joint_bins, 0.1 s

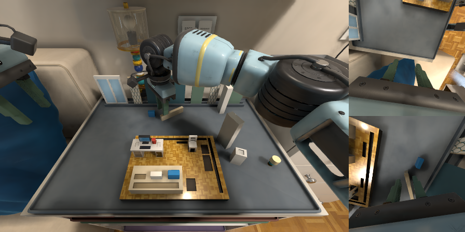R joints 131 -3 -93 58 -82 91 -62, 585 45 67, 0 0 -100, 84 54 0, 30. L joints -27 117 87 113 -68 106 -41, 435 321 197, 1 -1 -100, -100 5 -1, 45. Torso joints 318. Base. Head 0 45. Camera 223 0 391, 71 0 -71, 0 -100 0

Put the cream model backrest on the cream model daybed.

125 128 126 128 126 125 128 70 128 128 128 128 128 128 128 105 128 128 128 128 128 128
